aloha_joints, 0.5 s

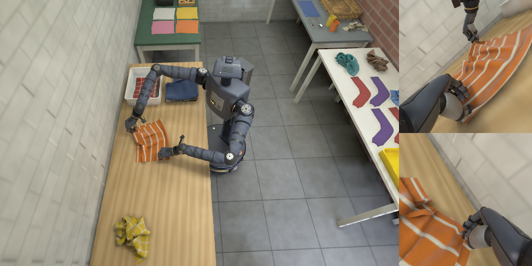R joints 105 44 -122 81 72 -45 57, 682 -309 49, 1 0 -100, 99 -14 1, 0, tips 15 48 121, 20 57 125, 4 53 124, -13 52 122, -28 54 109. L joints 76 31 -89 90 62 -35 20, 614 -2 20, 16 -18 -97, -64 73 -24, 16, tips 15 -32 124, 21 -62 125, 4 -62 125, -12 -63 122, -28 -65 109. Torso joints 587. Base. Camera 862 692 1423, -34 -41 -85, -76 65 -1
[1.331, 0.533, -1.546, 1.573, 1.087, -0.613, 0.356, 0.16, 0.015, -0.032, 0.124, 0.021, -0.062, 0.125, 0.004, -0.062, 0.125, -0.012, -0.063, 0.122, -0.028, -0.065, 0.109, 1.824, 0.775, -2.127, 1.408, 1.251, -0.788, 1.000, 0.00, 0.015, 0.048, 0.121, 0.020, 0.057, 0.125, 0.004, 0.053, 0.124, -0.013, 0.052, 0.122, -0.028, 0.054, 0.109, 0.587, 0.000, 0.000, 0.000]

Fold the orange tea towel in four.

[1.329, 0.532, -1.546, 1.571, 1.086, -0.612, 0.356, 0.18, 0.016, -0.030, 0.125, 0.021, -0.063, 0.125, 0.004, -0.062, 0.125, -0.012, -0.063, 0.122, -0.028, -0.065, 0.109, 1.918, 0.878, -2.126, 1.637, 0.987, -0.915, 1.301, 0.00, 0.018, 0.069, 0.110, 0.020, 0.041, 0.119, 0.004, 0.049, 0.121, -0.013, 0.051, 0.122, -0.028, 0.054, 0.109, 0.587, 0.000, 0.000, 0.001]
